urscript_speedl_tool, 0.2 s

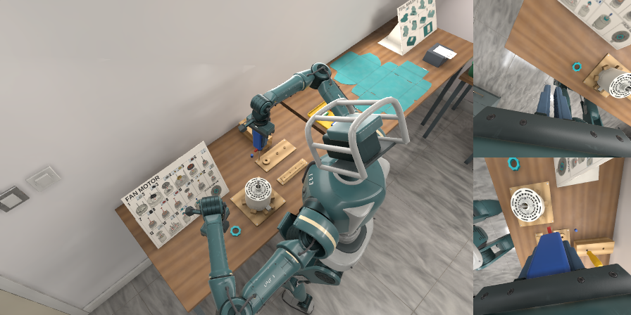R 55 1053 828, 0 100 -1, -73 1 69, 42. L -109 1068 429, 0 100 0, 47 0 88, 9. Base. Camera 2147, -3 82 58, 100 4 0

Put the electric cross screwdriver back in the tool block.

speedl(in_tool([-0.173, 0.204, 0.021, -0.02, -0.03, 0.11]), a=5) # right
rq_move(181) # right
speedl(in_tool([0.000, 0.000, 0.000, 0.00, 0.00, 0.00]), a=5) # left
rq_move(233) # left
set_base([0.000, 0.000, 0.00])
